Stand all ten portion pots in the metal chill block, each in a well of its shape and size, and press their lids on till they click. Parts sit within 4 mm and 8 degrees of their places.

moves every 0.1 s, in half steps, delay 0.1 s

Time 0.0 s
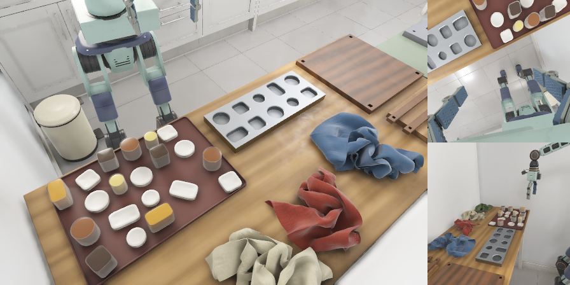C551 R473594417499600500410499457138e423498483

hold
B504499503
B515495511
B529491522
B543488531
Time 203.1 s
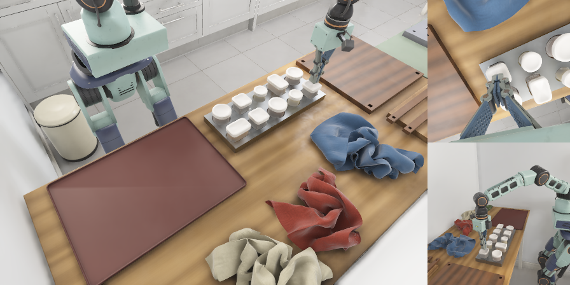C551 R586645431499600499411499454000e505548454

R426500443
R432506448
R459516471500500500500
R486522488
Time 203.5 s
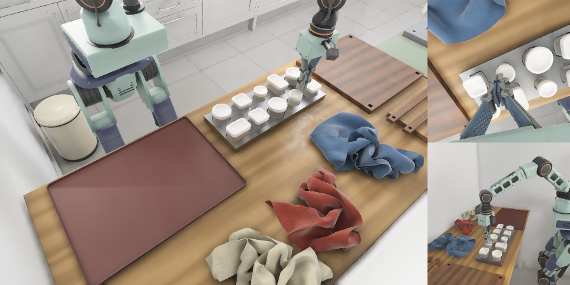C551 R572645420499600500411499454000e499537451

R500528500
R502530501
R500532500
R500528500499500502500
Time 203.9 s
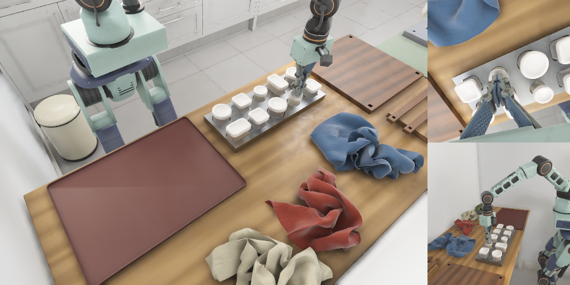C551 R571648420500600500411500454000e500538451

R500504500
R495480497
R469474478
R440480459
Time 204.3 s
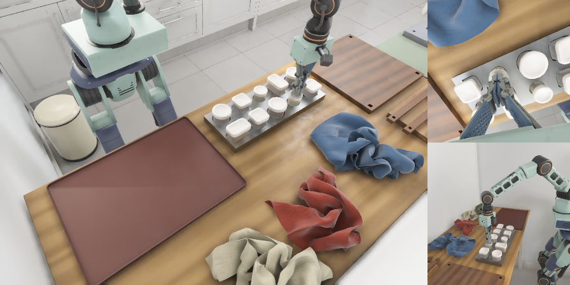C551 R568645418499600499412499453000e497534451

R427498448
R431508450
R457516470e490490493
R485522490
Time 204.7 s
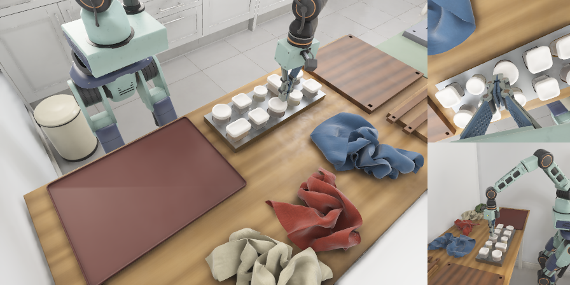C551 R555646409500600500411500454000e492528447

R502528501
R502528501
R500532500
R502528501
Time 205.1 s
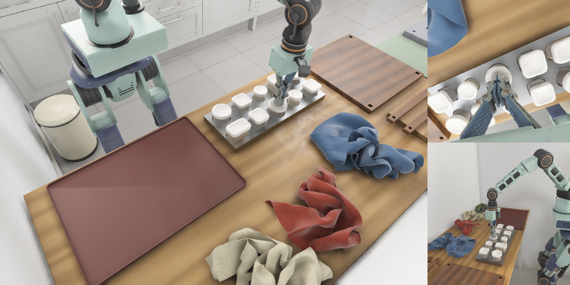C551 R555648408500600499411500453000e493529447

R502504501
R502480501
R500476500
R499484502
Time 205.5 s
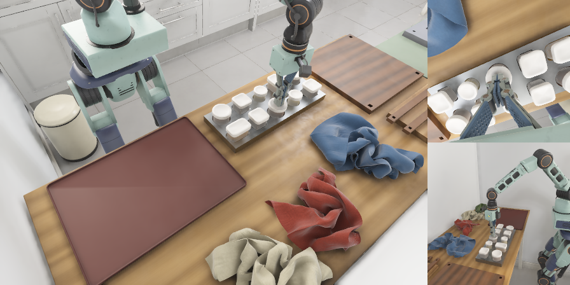C551 R555646408499600499412499453000e492528447

hold
hold
R500474504500500500540
R499444511500500500540
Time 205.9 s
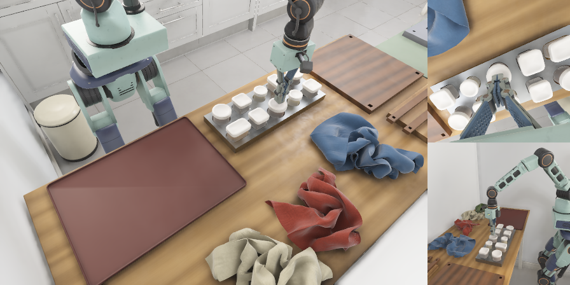C551 R555643409499600499412499453000e491527448

R497424532500500500540
R496418554500500500540
R495424573500500500540
R494434584501500503540
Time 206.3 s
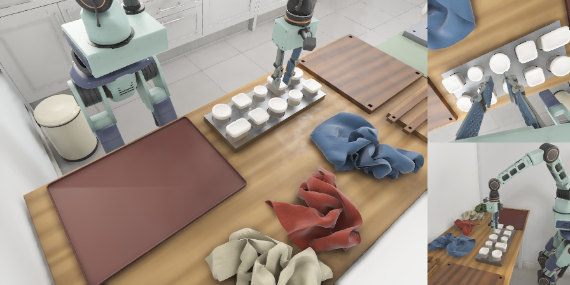C551 R554626420500600499411500453049e482518454

R494454580501500503531
R496468567
R497482546
R498490526
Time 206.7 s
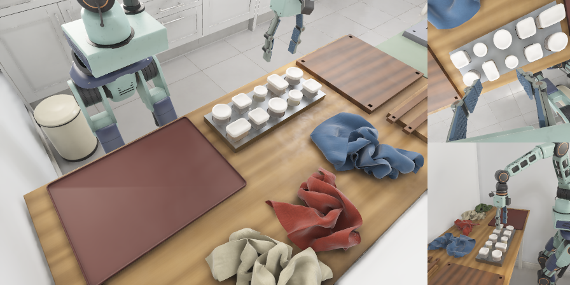C551 R553618433500600499411499453080e476513460

R499496511
hold
R500500500
hold
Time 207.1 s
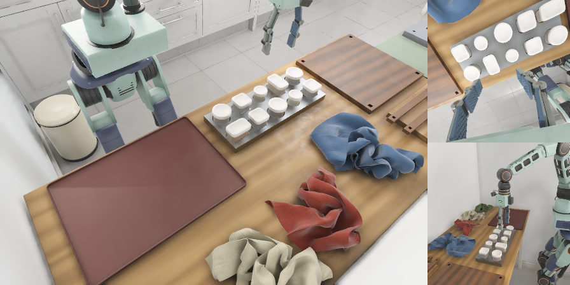C551 R553617435499600499411499454080e476513460

hold
hold
hold
hold
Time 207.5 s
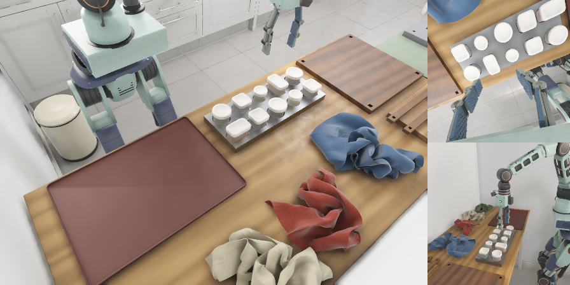C551 R553617435499600499411499454080e476513460

hold
hold
hold
hold
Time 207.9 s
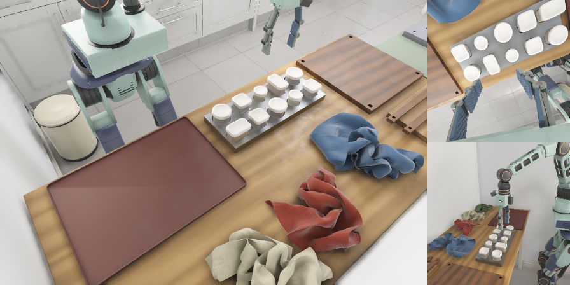C551 R553617435499600499411499454080e476513460

done
